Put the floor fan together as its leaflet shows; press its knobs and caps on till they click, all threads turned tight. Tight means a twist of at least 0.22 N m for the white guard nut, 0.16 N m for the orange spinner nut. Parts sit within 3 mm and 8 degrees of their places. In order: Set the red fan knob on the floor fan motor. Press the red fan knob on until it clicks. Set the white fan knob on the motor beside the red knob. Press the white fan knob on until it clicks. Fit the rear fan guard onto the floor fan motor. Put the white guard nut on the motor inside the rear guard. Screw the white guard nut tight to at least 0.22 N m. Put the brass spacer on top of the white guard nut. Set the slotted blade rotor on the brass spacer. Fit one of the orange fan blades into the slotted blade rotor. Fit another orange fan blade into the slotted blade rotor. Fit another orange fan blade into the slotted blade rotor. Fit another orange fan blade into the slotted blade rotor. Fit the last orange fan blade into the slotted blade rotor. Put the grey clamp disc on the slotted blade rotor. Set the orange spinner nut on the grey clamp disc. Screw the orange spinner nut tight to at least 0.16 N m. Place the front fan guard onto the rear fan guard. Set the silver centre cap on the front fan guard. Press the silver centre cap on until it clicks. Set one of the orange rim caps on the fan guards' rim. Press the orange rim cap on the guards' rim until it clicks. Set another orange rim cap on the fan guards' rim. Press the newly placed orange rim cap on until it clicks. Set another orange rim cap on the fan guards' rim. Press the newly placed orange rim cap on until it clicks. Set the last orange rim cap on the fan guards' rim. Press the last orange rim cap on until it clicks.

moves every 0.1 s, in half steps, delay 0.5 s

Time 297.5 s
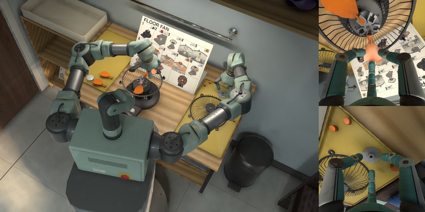C556 R611833499500600500594500466050t500467647i529516646m472516647e602760430 L509798501516594529414499550033t500525646i522488646m480488646e431757486

hold
hold
L496498499
hold
hold
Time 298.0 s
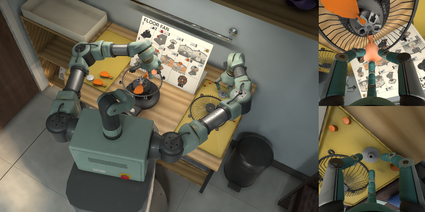C556 R612833499500600500594500466050t500467647i529516646m472516647e602760430 L510798501516594529414499550033t500525646i522488646m480488646e432758486

hold
L497496498
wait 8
L498504503500494500500
L497508508500488500500e503498500
L497512508e503496500
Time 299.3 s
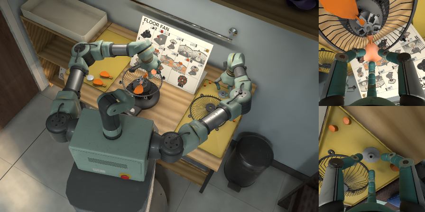C556 R612833499500600500594500466050t500467647i529516646m472516647e602760430 L509798501516594529414499550033t500525646i522488646m480488646e431758486

L498506503e503492500
L498504499
L497500498
L496500499
L494500498502498501500
L498498496512494507500
L501498491522490514500e533460492
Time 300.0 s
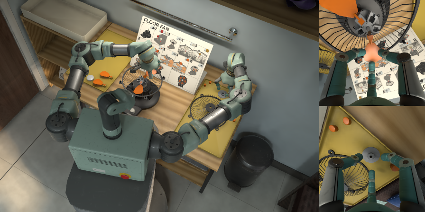C556 R612833499500600500594500466050t500467647i529516646m472516647e602759430 L509800502514594530411499546033t500525646i522488646m480488646e431757486

L505500489531490522500e555442486
L505502489527488527500e567434479
L507506493513492527500e565446478
L506508499497494525500
L504512505485498524500
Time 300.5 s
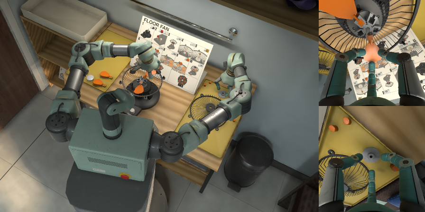C556 R611833499500600500594500466050t500467647i529516646m472516647e602759430 L509801503513594531411497545033t500525646i522488646m480488646e432756486

L504512505481498523500
L502508504485500517500
hold
hold
hold
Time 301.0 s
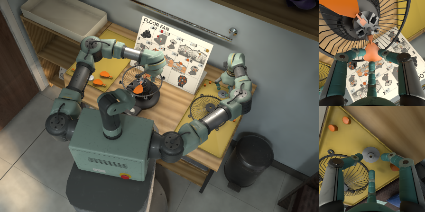C556 R612833499500600500594500466050t500467647i529516646m472516647e602759430 L510802502493589545411475537033t500525646i522488646m480488646e444744482

hold
L500504500494500505500
L503510502487500511500
L503514502485502511500
L502512501490502507500
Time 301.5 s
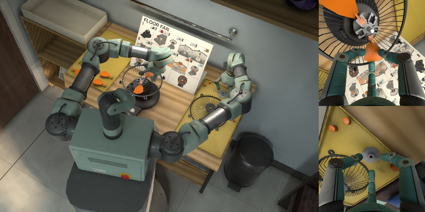C556 R612833499500600500594500466050t500467647i529516646m472516647e602759430 L511804503483592536414468539033t500525646i522488646m480488646e450743480

L498510499492502504500
L498508499494502501500i473515484
Lt500484493i479511489m520511489
Lt500495498i492504497m506504497
L497498498500500500500t500503500i501499500m497498500
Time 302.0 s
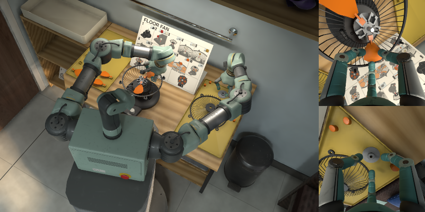C556 R612833499500600500594500466050t500467647i529516646m472516647e602759430 L511806503479593531415467541033t500525646i522488646m480488646e453744479

Lt500504500i503498500m495497500
Lt500504501m494497501
Lt500502501m497498501
L498494499
L500492497
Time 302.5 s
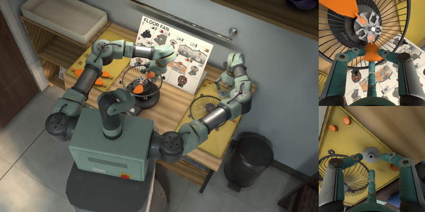C556 R611833499500600500594500466050t500467647i529516646m472516647e602759430 L511807503478594527416467544033t500525646i522488646m480488646e454745479

L501484496m499499500
L500476493500498500500i499500500
L486456499500490497500
L462440512498476493500
L420440531495450486500
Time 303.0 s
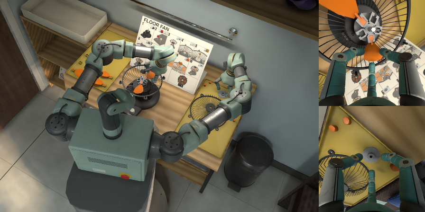C556 R612833499500600500594500466050t500467647i529516646m472516647e602759430 L511808503477593528416467544041t500529647i525486646m476486647e454745479

L385456545493428483500
L364476554491412481500
L358492555492408484500
L360508556491406489500
L365526553490406493500
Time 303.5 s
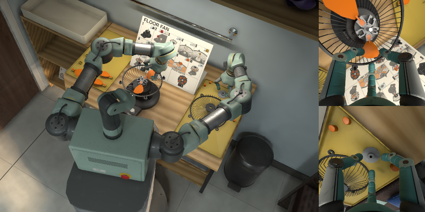C556 R612833499500600500594500466050t500467647i529516646m472516647e602759430 L510801503477594526414468539042t500529647i525486646m475485647e453741479

L378556549488406499500
L388582545490406503500
L398602542490406507500
L402608540490408510500
L406608538489412515500
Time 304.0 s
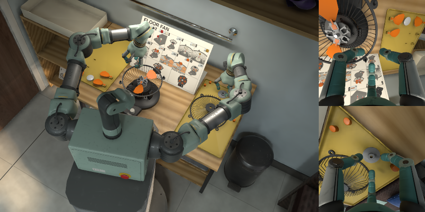C556 R611833500500600500594500466050t500467647i529516646m472516647e602759430 L483796514479598507404481482042t500529647i524486646m475485647e429741484

L412602532490418517500
L431582527493432517500
L453558517495450514500
L471534509499472509500
L483520503499486504500
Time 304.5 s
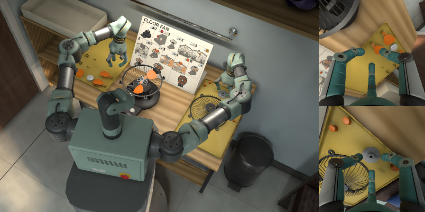C556 R612833499500600500594500466050t500467647i529516646m472516647e602759430 L458814524481597483440475424041t500529647i524486646m475485647e416756486

hold
L495502496
hold
hold
hold
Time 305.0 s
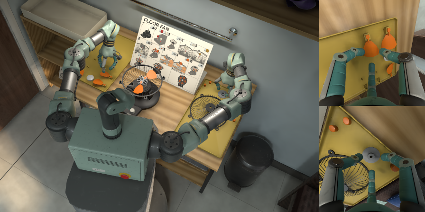C556 R612833499500600500594500466050t500467647i529516646m472516647e602759430 L444831530482593468485466407041t500529647i524486646m475485647e420767486

hold
hold
L498498493
hold
hold
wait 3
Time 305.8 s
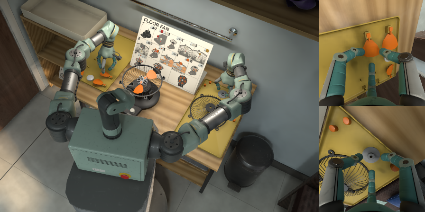C556 R612833499500600500594500466050t500467647i529516646m472516647e602759430 L444832530482593468487465407041t500529647i524486646m475485647e421768486

hold
L498510493500496500500
L497522490500492500500
L497530490
L496524492
L496516495
L498508496
L498504496
